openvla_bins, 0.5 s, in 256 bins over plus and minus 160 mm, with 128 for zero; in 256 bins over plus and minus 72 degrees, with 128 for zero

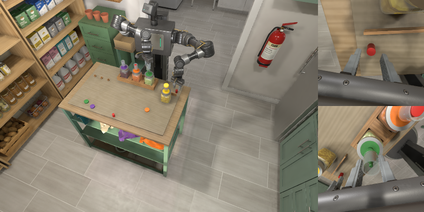R -94 -337 1626, 1 60 80, -52 -68 51, 33. L 159 -159 1695, 1 60 80, -80 -48 37, 42. Base. Camera 1341, -1 -59 -80

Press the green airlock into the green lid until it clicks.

130 138 140 128 128 128 55 128 128 128 128 128 128 97 128 128 128
